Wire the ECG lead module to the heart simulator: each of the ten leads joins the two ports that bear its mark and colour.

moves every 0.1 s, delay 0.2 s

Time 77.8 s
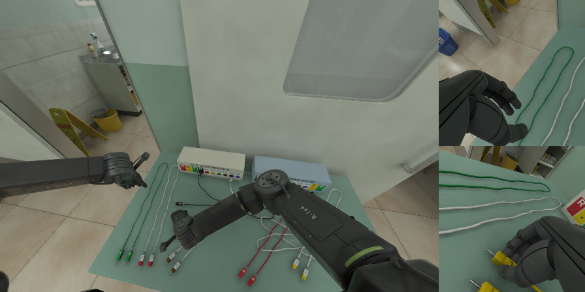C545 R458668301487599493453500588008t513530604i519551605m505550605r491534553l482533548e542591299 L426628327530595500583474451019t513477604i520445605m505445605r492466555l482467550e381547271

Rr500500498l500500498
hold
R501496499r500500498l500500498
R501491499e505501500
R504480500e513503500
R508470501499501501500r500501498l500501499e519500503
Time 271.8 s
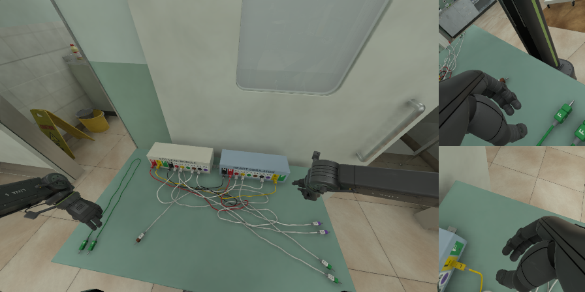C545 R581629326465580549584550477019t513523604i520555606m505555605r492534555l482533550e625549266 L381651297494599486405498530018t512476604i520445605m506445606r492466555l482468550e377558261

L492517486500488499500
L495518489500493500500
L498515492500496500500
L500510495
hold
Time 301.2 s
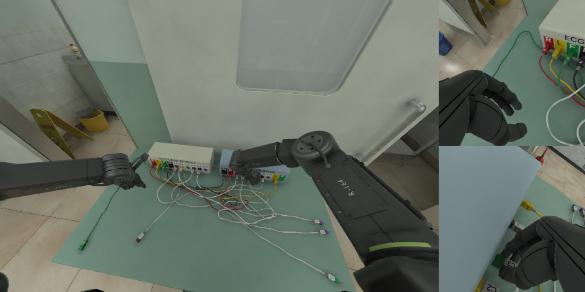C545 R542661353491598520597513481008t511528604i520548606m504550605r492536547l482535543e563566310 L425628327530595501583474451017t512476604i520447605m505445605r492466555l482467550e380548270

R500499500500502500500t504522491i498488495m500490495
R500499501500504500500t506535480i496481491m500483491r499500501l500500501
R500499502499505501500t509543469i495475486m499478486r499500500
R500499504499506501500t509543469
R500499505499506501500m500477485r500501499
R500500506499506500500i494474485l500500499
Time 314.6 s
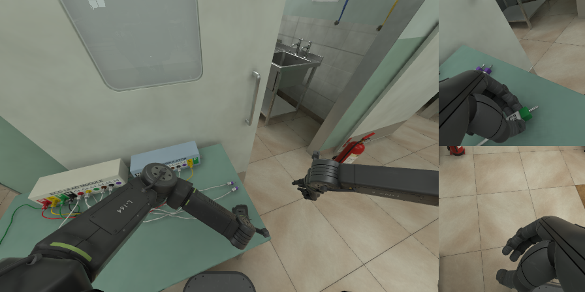C545 R580628325465580548583550477019t513524604i520555606m505555605r492534555l482533550e624548266 L529665307516599500497500400008t512471604i520451605m505450605r492466549l482467544e457587304

L461467517499490500500e479455518
L449473523499486500500e468458515
L439480529499483500500t503483494r499499499l500499499
L433485530499481500500e454469505
L430488531499480500500e459462504
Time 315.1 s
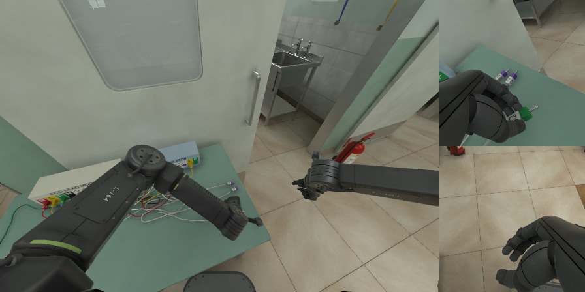C545 R580628325465580548583550477019t513524604i520555606m505555605r492534555l482533550e624548266 L519653312516599500506499400008t512471604i520451605m505450605r492465548l482466544e450574310

L429490529499479500500e463459502
L428491528500478501500
L427492525500477501500
L427493522500477502500
L427494519500477502500
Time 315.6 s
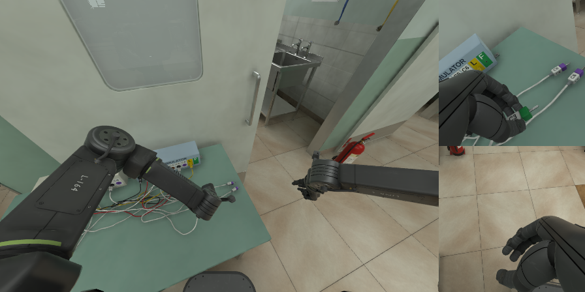C545 R580628325465580548583550477019t513524604i520555606m505555605r492534555l482533550e625548266 L494648324516599503531498405008t513471604i520451605m505450605r491464547l482465543e434561311

L427494517501477502500
L426495514501477502500
L426495512501477502500e459490479
L426497508501476502500e461490478
L427498506501476502500e462497475
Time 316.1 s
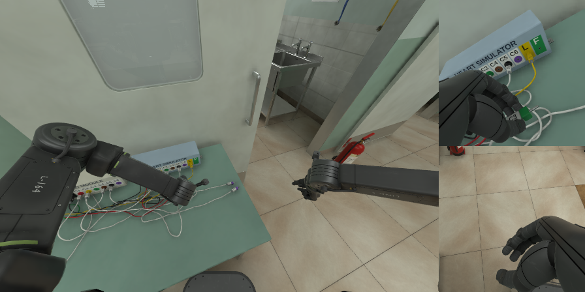C545 R580628325465580548583550477019t513524604i520555606m505555605r492534555l482533550e625548266 L466646332513599508559499419008t513471604i520451605m505450605r491464547l482465543e416556305

L427499502501476502500
L428499500501476503500
L429500497501476503500
L430501494501476503500
L431502492501477503500
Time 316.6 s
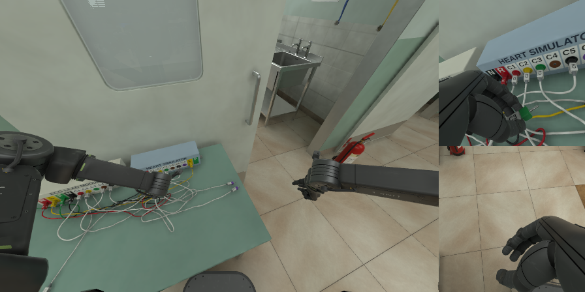C545 R580628325465580548583550477019t513524604i520555606m505555605r492534555l482533550e625548266 L438645335507599512581501441008t513471604i520451605m505450605r491464547l482465543e400553295

L433503489501477503500
L434503487501477503500e481501477
L435504484501477504500e482500477
L435505482501477504500e484502478
L435506479500477504500e485503478
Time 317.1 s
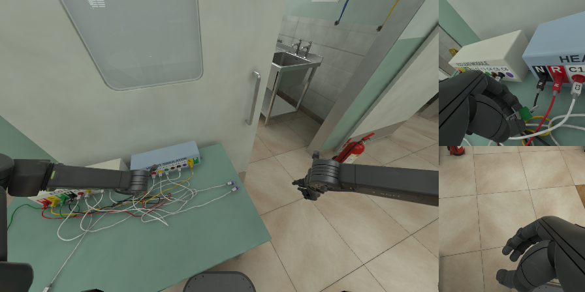C545 R580628325465580548583550477019t513524604i520555606m505555605r492534555l482533550e625548266 L411646333500599515595505469008t513471604i520451605m505450605r491464547l482465543e390554285

L436506477500476504500e487503480
L437506475501476504500
L439507473501476505500
L440509472501477505500e489511478
L445511475501479505500
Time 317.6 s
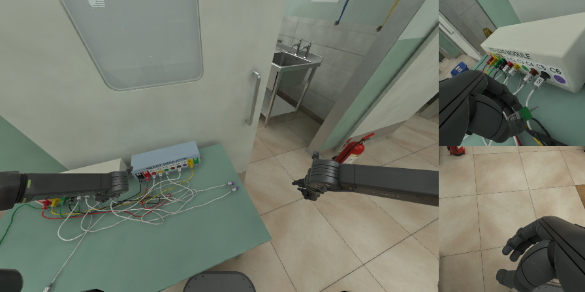C545 R580628325465580548583550477019t513524604i520555606m505555605r492534555l482533550e625548266 L386649326491599514600509500008t513471604i520451605m505450605r491464547l482465543e384555276

L451514481501482505500
L461517489501486504500
L472519498500490503500e507516510
L482518503500494502500e508517511
L490515505500497501500
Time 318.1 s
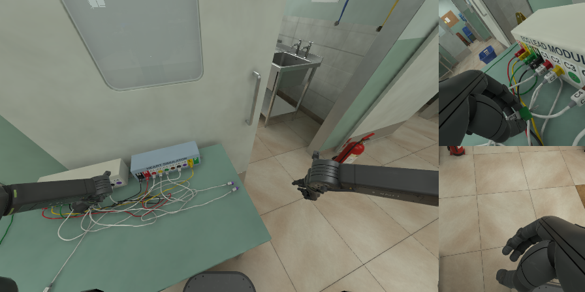C545 R580628325465580548583550477019t513524604i520555606m505555605r492534555l482533550e625548266 L365653318482598511595515526008t513471604i520451605m505450605r491464547l482465543e381559271

L495510504
hold
hold
hold
hold
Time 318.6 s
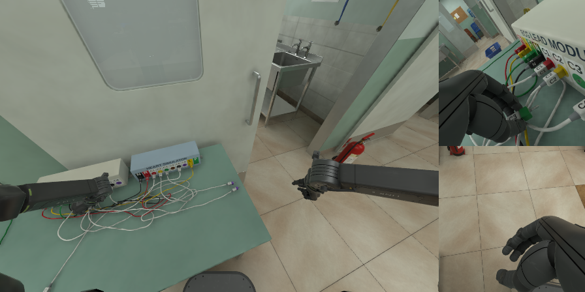C545 R580628325465580548583550477019t513524604i520555606m505555605r492534555l482533550e625548266 L360659319480597510594516531008t513471604i520451605m505450605r491464547l482465543e383563274

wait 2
L503497492
L505495484
L507492476
L508492474
L507493479
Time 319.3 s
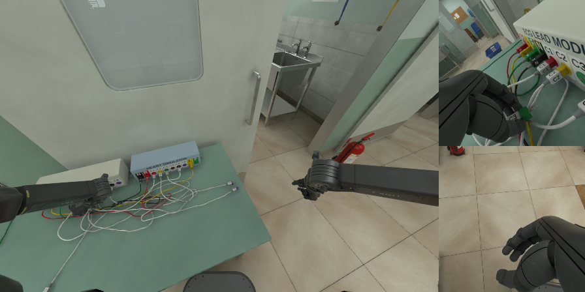C545 R580628325465580548583550477019t513524604i520555606m505555605r492534555l482533550e625548266 L361658317480597510593516531008t513471604i520451605m505450605r491464547l482465543e383563273

hold
hold
hold
hold
hold
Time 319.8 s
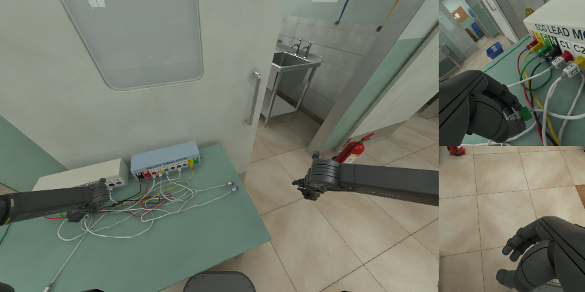C545 R580628326465580548583550477019t513524604i520555606m505555605r492534555l482533550e625548266 L363657311480597510594516531008t513471604i520451605m505450605r491464547l482465543e380561268

L498500504
L496502511501499500500
L493504522501498500500
L490506532501497500500
L488507538501497500500
L487507540501497500500
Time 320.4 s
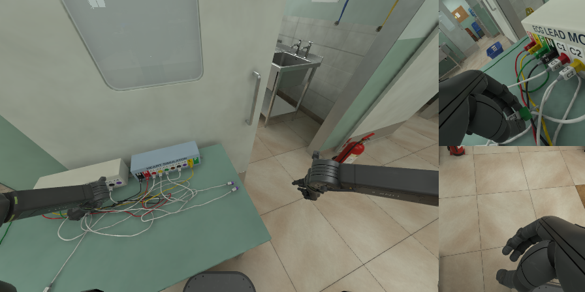C545 R580628326465580548583550477019t513524604i520555606m505555605r492534555l482533550e625548266 L362657314480597510593516532008t513471604i520451605m505450605r491464547l482465543e381562270

L488506538
L489505533501498501500
L492503527
L494501520
L496500513
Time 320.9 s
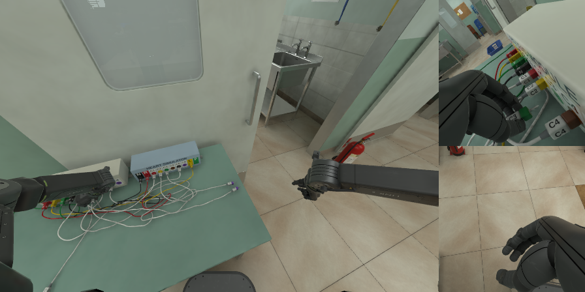C545 R580628325465580548583550477019t513524604i520555606m505555605r492534555l482533550e625548266 L357660328479597510592516536008t513471604i520451605m505450605r491464547l482465543e388567280

L497499508
L498499504
hold
hold
hold
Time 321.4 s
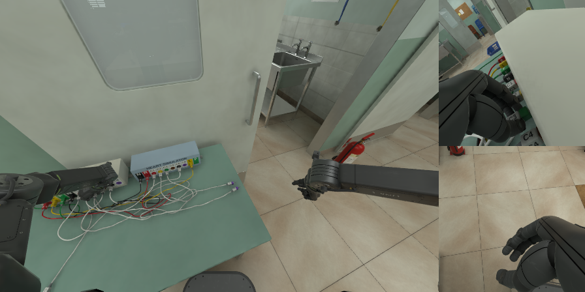C545 R580628325465580548583550477019t513524604i520555606m505555605r492534555l482533550e625548266 L355661334479597510592516537008t513471604i520451605m505450605r491464547l482465543e392570284

L500499501501499500500t504478492i498513495m499509496
L500499502501497500500t506465480i496520490m499516491r500500501l500500501
L500499503501495500500t509457470i495525486m499521487
L500500505501494500500t509457469i494525485r500499500
L500500506501493500500t510457469i494526486
L499500507501494500500i494526485m500522487l500500499
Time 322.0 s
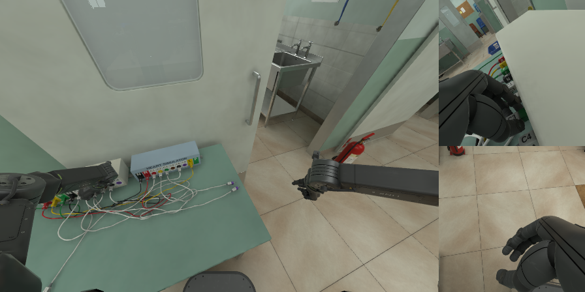C545 R580628325465580548583550477019t513524604i520555606m505555605r492534555l482533550e625548266 L355661335478597510590516540006t511470604i520452605m503451604r491464548l482465543e393571285

L499500506501495500500
L499500507501496500500
L498500508
L498500509
Lm499524485
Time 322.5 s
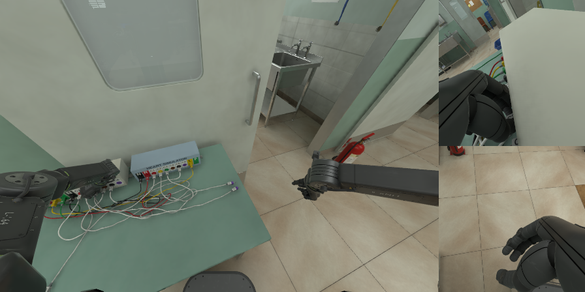C545 R580628326465580548583550477019t513524604i520555606m505555605r492534555l482533550e625548267 L354661337478597510587516546006t511469604i520452605m505450605r491464547l481465543e396573288

L499500507500500500500
hold
L500500504
hold
hold
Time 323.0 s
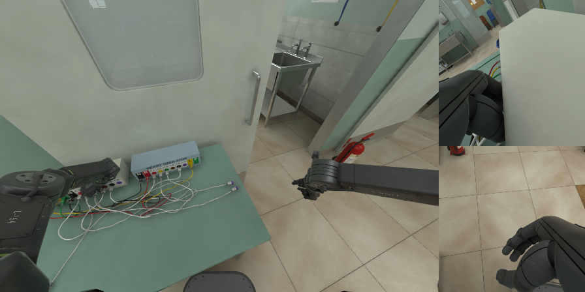C545 R580628326465580548583550477019t513524604i520555606m505555605r492534555l482533550e625548267 L354661338477597509587516547006t509469603i520452605m504449605r491464547l481465543e398574289

L501500503t507476489i497515494m500513494
L501500501t500501500i500501500m500501500
L501500499500502500500i500499500m500499500
L501500498500504500500t500502500i500499500m500499500
L502500497500506500500t501502500i500499499m500499499
L502499497500507500500t501503500i500499499m500499499
L502496496500506500500t502505500i499497499m500497499r500502502l500501503
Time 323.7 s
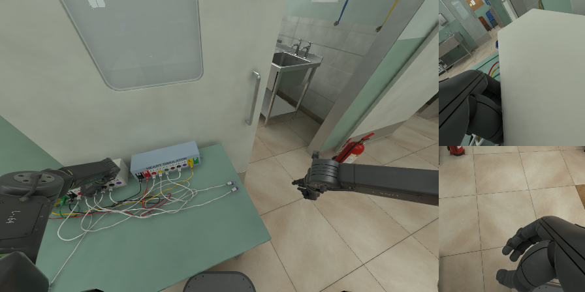C545 R580628325465580548583550477019t513524604i520555606m505555605r492534555l482533550e625548266 L354661338477597509588516545011t509471604i521448606m504446606r491464547l481465543e396573287

L503491494500505500500t502506501m501497499r500501503
L506482486499504500500t502507502m501497500r500502505l501502505
L510474476499504500500t502505501m501500500l501500503
L514469462m501502500r500500502e468465467
R500499499 L516468454500502499500t500499500m500503500r500500502l500500501
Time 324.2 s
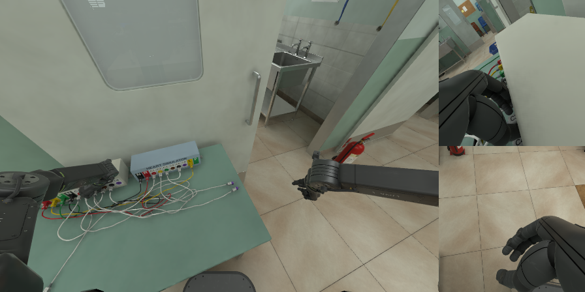C545 R580628325465580548583550477019t513524604i520555606m505555605r492534555l482533550e625548266 L355659336478597511591516539018t512476604i520446605m505443605r491465550l481466546e393570285

L515473456t500498500i500501500l500500501
L511481466
L507489479r500500502l500500501
Lt500499500
hold
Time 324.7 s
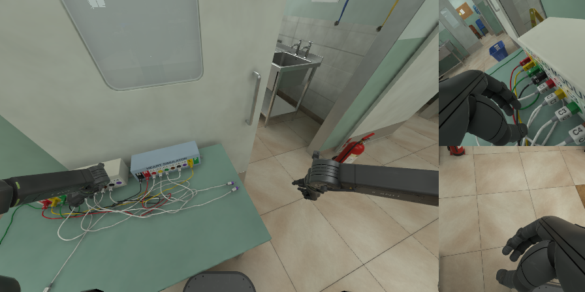C545 R580628326465580548583550477019t513524604i520555606m505555605r492534555l482533550e625548266 L360648322479597511592516536018t513476605i520446605m505446605r491466553l482466548e381558272

hold
Lr500501501l501500501
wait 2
R501496499e499496501 L500495499l500501500e501496502
R501489499e499489501 L500489499l500501500e501489502
R500480499e499480501 L500480499e501481502
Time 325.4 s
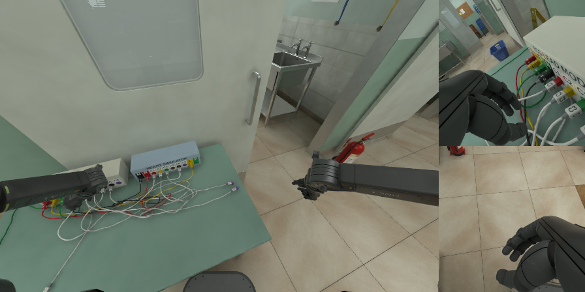C545 R580628326465580548583550477019t513524604i520555606m505555605r492534555l482533550e625548266 L361647320479597511592516537017t513476605i520446605m505446605r492467556l482466550e380558269

R500471499e500475500 L501471498e499475499
R500468499e500473499 L501468498e499473498
R501469499e500474499 L500468499e499473498
R501472499e500474501 L500472499e500474500
R500472499e499472501 L500472500e501473501
